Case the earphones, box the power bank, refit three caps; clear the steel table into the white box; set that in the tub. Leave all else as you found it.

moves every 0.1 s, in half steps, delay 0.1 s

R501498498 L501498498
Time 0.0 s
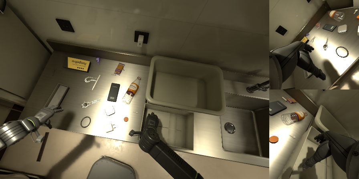C568 R527684274500600500534500594080t513490603i518589604m503590605r489590602l476588586e570629195 L406674278500600500466500406081t513510603i518411604m503410605r489410602l476412586e349614201

R497484498
R491460499
R486438500e482456498
R483426501e476446496
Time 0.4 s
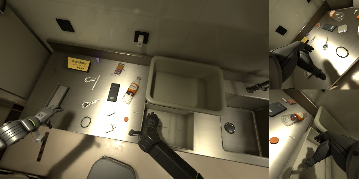C568 R526680274500600500535500594080t513490603i518589604m503590605r489590602l476588586e569626195 L407674278500600500466500406081t513510603i518411604m503410605r489410602l476412586e349614201

R486438500e479454496
R491462499
R497482498
hold
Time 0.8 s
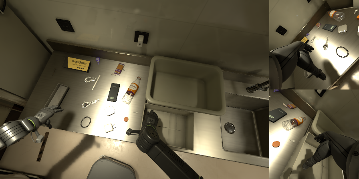C568 R524672274500600500534500594080t513490603i518589604m503590605r489590602l476588586e566621195 L406674278500600500466500406081t513510603i518411604m503410605r489410602l476412586e349615201

hold
L501498496
hold
hold
R502498497
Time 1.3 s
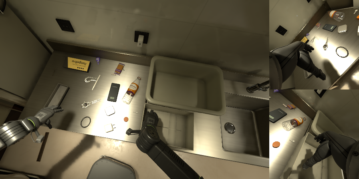C568 R524672274500600500534500594080t513490603i518589604m503590605r489590602l476588586e566620194 L406674278500600500466500406081t513510603i518411604m503410605r489410602l476412586e349615201

R503498495
hold
hold
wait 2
B503504505
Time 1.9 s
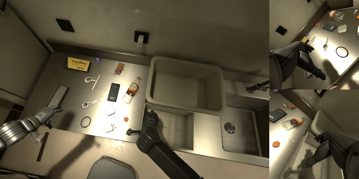C568 R525672274500600500534500594080t513490603i518589604m503590605r489590602l476588586e566620194 L406674278500600500466500406081t513510603i518411604m503410605r489410602l476412586e349615201

B512513516
B522525530
B530534541
B532538545
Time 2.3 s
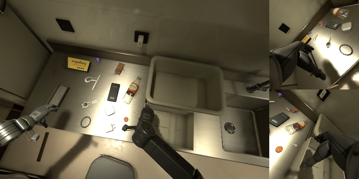C568 R513672286500600500528500596080t513490603i518589604m503590605r489590602l476588586e556621214 L395673282500600500472500404081t513510603i518411604m503410605r489410602l476412586e339615203

B530536542
B524529534
B514516520
hold
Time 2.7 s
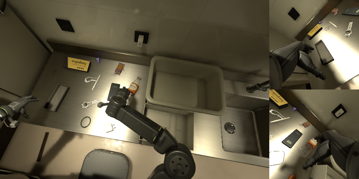C568 R485672309501600499517500599080t513490603i518589604m503590605r489590602l476588586e541620237 L368674292501600500483500401081t513510603i518411604m503410605r489410602l476412586e326614204

hold
hold
hold
hold
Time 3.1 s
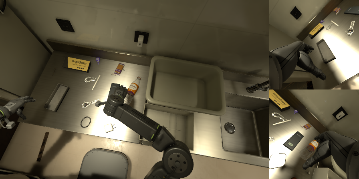C568 R487671307500600500517500599080t513490603i518589604m503590605r489590602l476588586e542620237 L370673290500600500483500401081t513510603i518411604m503410605r489410602l476412586e326614204

hold
hold
hold
hold
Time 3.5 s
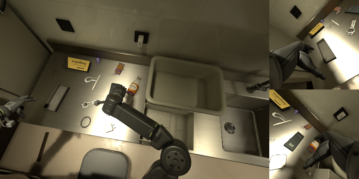C568 R486672308500600500517500599080t513490603i518589604m503590605r489590602l476588586e541620237 L369674291500600500483500401081t513510603i518411604m503410605r489410602l476412586e326615205

hold
hold
hold
Ri499500500m500490501r500495501l500499500
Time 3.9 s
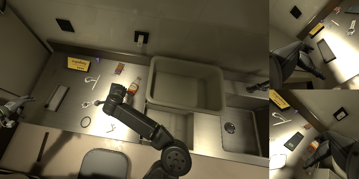C568 R486672308500600500517500599080t513490603i518589604m503590605r489590602l476588586e541620237 L369674291500600500483500401081t513510603i518411604m503410605r489410602l476412586e326615205

Ri497500500m500463490r500472498l501485506
Ri496500500m501450470r501448478l504459500
Ri496500500m502462462r502453460l506447479
Rm502482470r501474458l504462462
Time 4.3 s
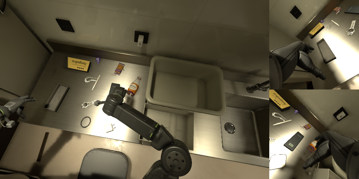C568 R486672308500600500517500599062t513490603i514589604m504541579r491540583l480547586e541620237 L369674291500600500483500401081t513510603i518411604m503410605r489410602l476412586e326615205

Rr500493475l501485465
Rm500498494r500499493l500500483
Rm500500496r500500498l500500494
Rr500501497l501500498
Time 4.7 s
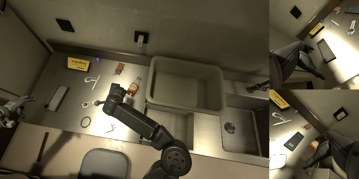C568 R486672308500600500517500599060t513489603i513588604m505536564r491534559l482533552e541620237 L369674291500600500483500401081t513510603i518411604m503410605r489410602l476412586e326615205

R496502495498500503500
R489506488493500510500r501500498
R479514481488502518500l500500499e502504501
R467518473483502529500e502504501
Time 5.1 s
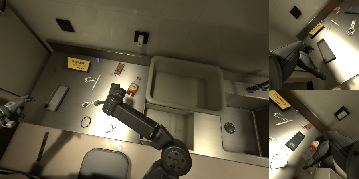C568 R484673307496600497517504598060t513489603i513588604m505537563r492534556l482532551e541621237 L369674291500600500483500401081t513510603i518411604m503410605r489410602l476412586e326615205

R453522466476504539500e502504501
R439522457470506549500e502504501
R428516452463510559500e502506501
R417508448458516571500e504508501
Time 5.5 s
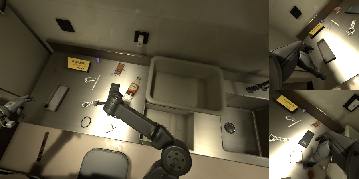C568 R474676300472594482517523596060t513489603i513588604m505537563r492534556l482532550e542621237 L369674291500600500483500401081t513510603i518411604m503410605r489410602l476412586e326615205

R410494448452522579500e504508501
R405478451447530587500e507512500
R406460461443538594500e509516501
R412442477438548598500e509516501
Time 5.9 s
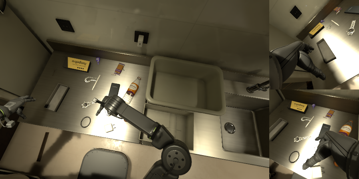C568 R460675293436570468513551585060t513489603i513588604m505537563r492534556l482532550e542622237 L369674291500600500483500401081t513510603i518411604m503410605r489410602l476412586e326615205

R425428498433558602500e509514501
R441418523427570603500e509516501
R464416551420580603500e509518501
R492426577415590599500e510518499
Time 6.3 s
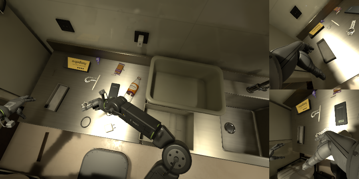C568 R446662293403513479499582557060t513489603i513588604m505537563r492534556l482532550e543624238 L369674291500600500483500401081t513510603i518411604m503410605r489410602l476412586e326615205

R524444598410596596500e510518499
R554472610405604588500e510518499
R582508615398608581500e510518499
R603546605392610572500
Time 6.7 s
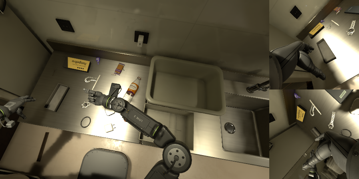C568 R449651311413466537471594519060t513489603i513588604m505537563r492534556l482532550e545626237 L369674291500600500483500401081t513510603i518411604m503410605r489410602l476412586e326615205

R617582585388610565500e510518499
R621614556385608558500e510518499
R619632526381606553500e507516500
R605630500376604560500e503512502
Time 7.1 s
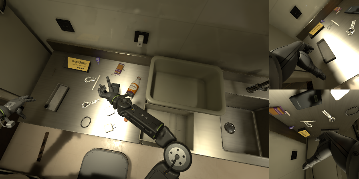C568 R471668327472492596437577488060t513489603i513588604m505537563r492534556l482532550e547630237 L369674291500600500483500401081t513510603i518411604m503410605r489410602l476412586e326615205

R584608481372606574500
R556584465374608585500
R531562453379608585500e492504509
R509542443385602582500e492504509
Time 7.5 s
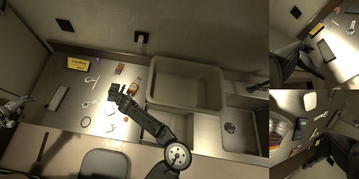C568 R484685323516557581406533496060t513489603i513588604m505537563r492534556l482532550e547631238 L369674291500600500483500401081t513510603i518411604m503410605r489410602l476412586e326615205

R490524438393592575500e492504509
R479510438401582569500e493504507
R472498441410570560500e493504507
R469488446420560552500e493502507
